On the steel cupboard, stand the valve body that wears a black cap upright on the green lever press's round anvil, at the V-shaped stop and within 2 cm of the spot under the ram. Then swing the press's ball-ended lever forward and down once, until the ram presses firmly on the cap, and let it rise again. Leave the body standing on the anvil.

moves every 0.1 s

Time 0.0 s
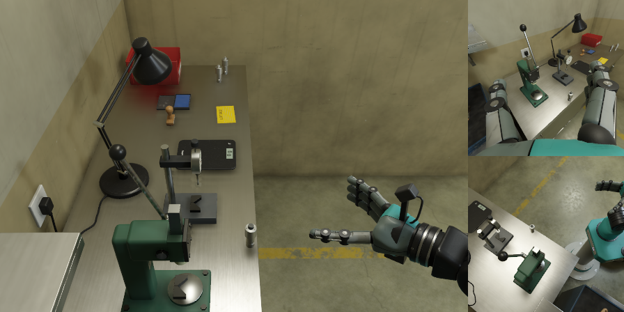C540 R547625360423517562563498578106t500436622i519562623m500562623r481562623

hold
Ri500502499r500502499
Ri500509496r500509496
Ri500512494r500512494
Ri500520488r500520488
hold
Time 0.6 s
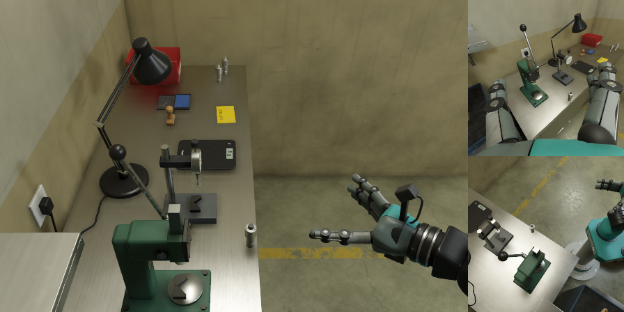C540 R546625360423517562563499578106t500436622i519574618m500562623r481574618

Ri500512491r500512491
hold
Ri500503497r500503497
hold
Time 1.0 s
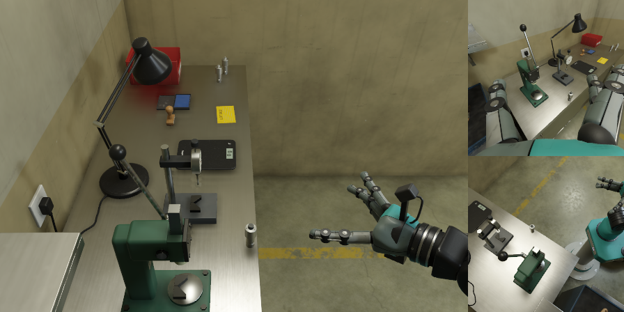C540 R546625360423517562563499578106t500436622i519584610m500562623r481584610

R495503506500500497500t500504500m500496500
R486507516500499493500t500507500m500493500
R479511527500499489500t500510500m500490500
R477515533499498487500t500511500m500490500
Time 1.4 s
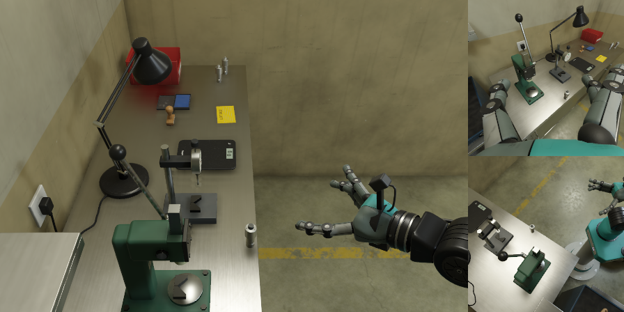C540 R540628368425526561561491579095t500444622i519583611m500554624r481583611

R476519537498497486500t500510499m500489499
R478522541498496486500t500508499m500489499
R482526544498496487500t500506500m500490500
R484528544497494489500t500506500m500496500
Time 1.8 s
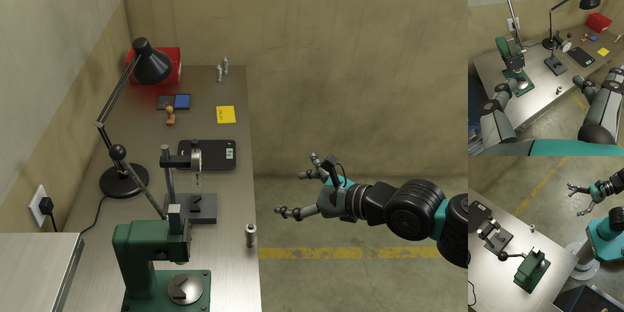C540 R531639386429543556554482582075t500452622i519583611m500542623r481583611

R487529543496494490500t500506500m500497500
R490531543496494491500t500500501m500492500
R492533541496493492500t500513500i500501499m500473496r500501499
R495536540495492494500t500499499i500503497m500501500r500503497
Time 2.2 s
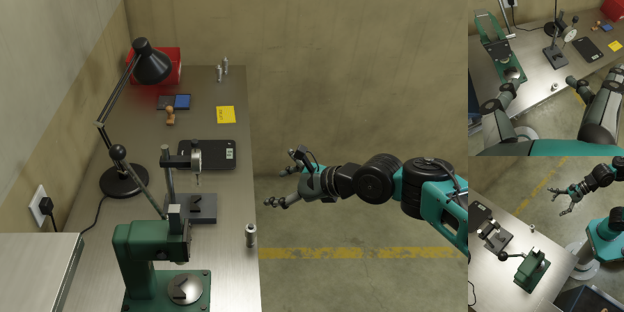C540 R527652404430555545542481589055t500458623i519583611m500528622r481583611

R497537539495492495500t500503499m500506500
R499539538495491496500t500502499i500502498m500511501r500502498
R500541535495491498500t500501500m500507500
R502542534495491499500
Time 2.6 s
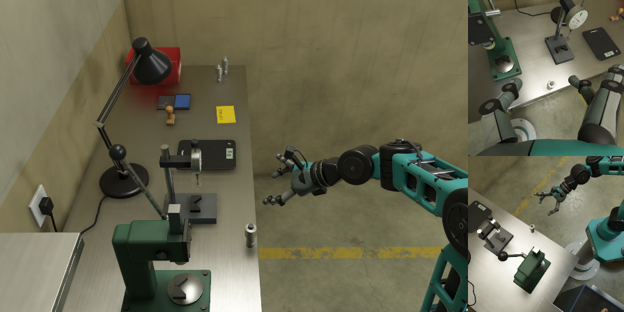C540 R526669419428562532530486594064t500459622i519582612m500538623r481582612

R504544531495490501500i500502498r500502498
R505546529495490502500i500502498r500502498
R505548526495490504500i500502498r500502498
R504550522496489505500
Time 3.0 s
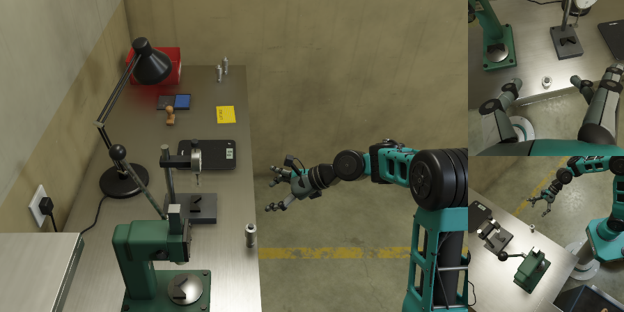C540 R528689431422561515515494599066t500459622i519581613m500540623r481581613

R503549518497489506500
R502546512497490507500
R500541507497491508500
R498534504498492507500
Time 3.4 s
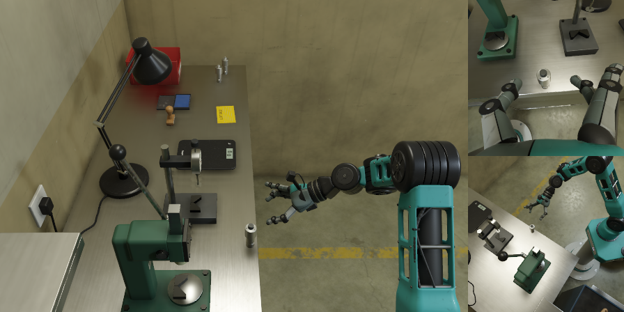C540 R528708436415553501501499600066t500459622i519580614m500540623r481580614

R498523501499495505500
R499510500
hold
hold
R500500500
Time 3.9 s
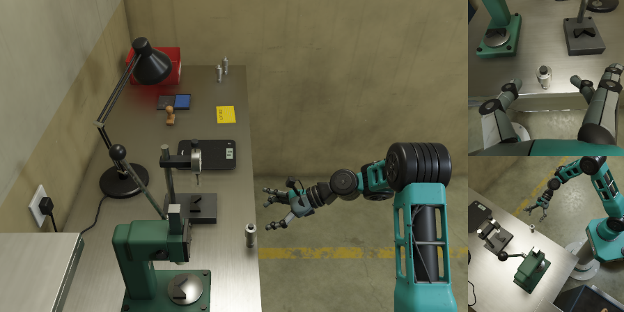C540 R528712436413550498498500600066t500459622i519580614m500540623r481580614

R497507500t500502500i500506495m500496500r500506495
R492518499t500506500m500495500
R487525497t500509500m500495500
R486525497m500495500
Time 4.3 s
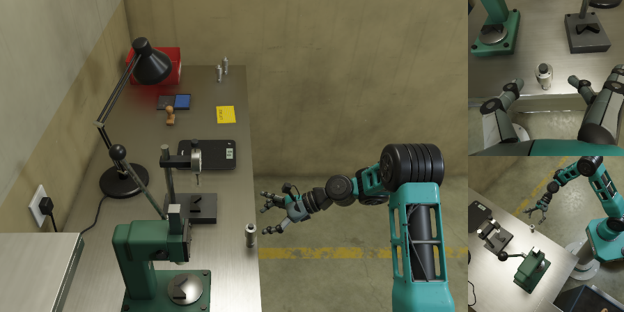C540 R524718435413550498498500600058t500463622i519585610m500536623r481585610

R486522498t500500499m500495500
R486518498t500499500
R487514499t500502500
R488510499t500507499m500492499
